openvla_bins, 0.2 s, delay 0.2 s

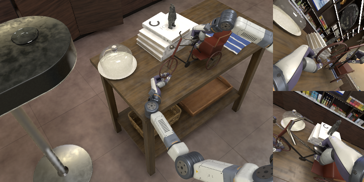R 299 -243 1291, -17 69 70, -57 -65 50, 0, tips 17 34 124, 24 51 125, 5 43 119, -12 48 122, -28 50 110. L 166 -82 1320, 80 -53 29, 59 59 -55, 0, tips 15 -37 124, 16 -55 126, 7 -44 64, -10 -42 58, -22 -41 52. Base. Camera 1064, -7 -64 -77

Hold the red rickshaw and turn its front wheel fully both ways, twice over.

128 128 128 128 128 128 0 127 128 129 128 128 128 128 126 126 128 128 128 128 128 128 127 129 128 126 128 128 32 128 134 128 127 122 127 128 129 130 128 128 130 128 128 130 128 128 128
